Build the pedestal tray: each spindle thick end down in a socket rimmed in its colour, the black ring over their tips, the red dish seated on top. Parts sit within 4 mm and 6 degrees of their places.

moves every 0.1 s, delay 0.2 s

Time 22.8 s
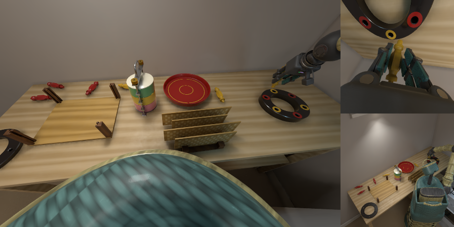C552 R643587372522579557405503532031e606468248 E535552

R511508500506501498500
R506504500
hold
hold
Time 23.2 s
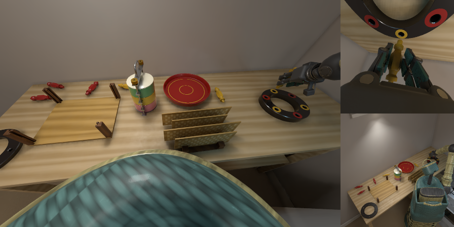C552 R650591371524571567406500534031e599467254 E535552

hold
hold
hold
R498506501501500500500
R497511502
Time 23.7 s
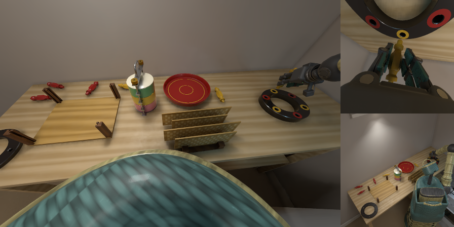C552 R650591371524571567406500534031e599467255 E535552

R497513502
R499513500500500500500
R500513499
R500513500
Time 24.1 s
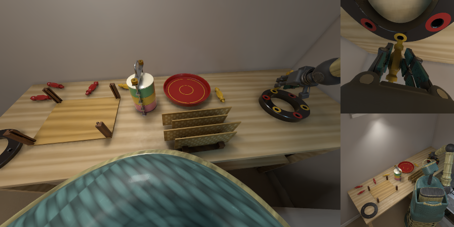C552 R649596372524570567406500534031e595469260 E535552

R499512500
R499510499
R499505500
hold
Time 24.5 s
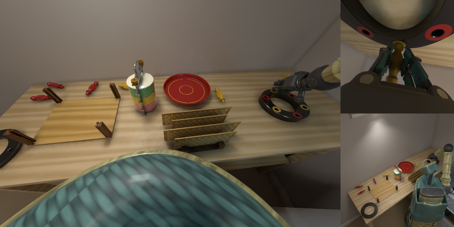C552 R649601371524570567406500534027e593471265 E535552

R499500500
hold
R500500500500500500522
hold
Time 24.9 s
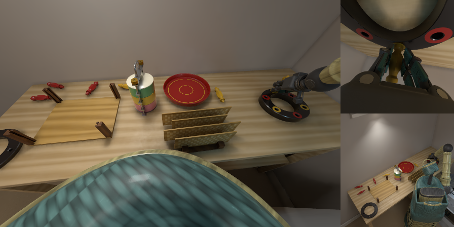C552 R649602372524570567406500534027e593471266 E535552

hold
hold
R499497499500500501494
R498487495501501502500
